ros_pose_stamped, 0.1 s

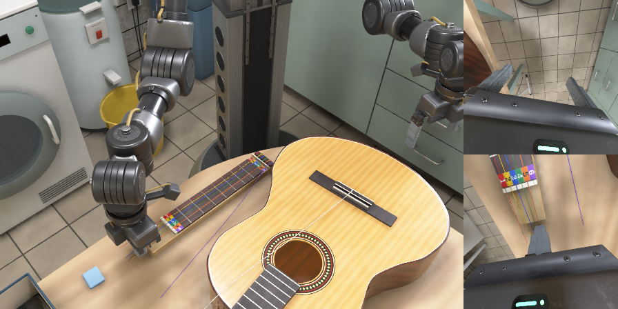R 490 -539 795, 0 1 -100, 95 30 0, 0. L 506 154 838, 0 0 -100, 0 100 0, 110. Base. Camera 1002 -568 1589, -62 28 -74, 41 91 -1
right_pose: {position: {x: 0.4902, y: -0.5390, z: 0.7945}, orientation: {x: -0.591, y: -0.807, z: -0.003, w: 0.001}}
right_gripper: {position: 0.0000}
left_pose: {position: {x: 0.5057, y: 0.1536, z: 0.8376}, orientation: {x: 0.000, y: -1.000, z: 0.000, w: 0.000}}
left_gripper: {position: 0.1100}
base: {forward: 0.0000, left: 0.0000, turn_left: 0.000}

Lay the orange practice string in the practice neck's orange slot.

right_pose: {position: {x: 0.4905, y: -0.5392, z: 0.7945}, orientation: {x: -0.591, y: -0.807, z: -0.002, w: 0.000}}
right_gripper: {position: 0.0150}
left_pose: {position: {x: 0.5058, y: 0.1535, z: 0.8375}, orientation: {x: 0.000, y: -1.000, z: 0.000, w: 0.000}}
base: {forward: 0.0001, left: 0.0000, turn_left: 0.000}
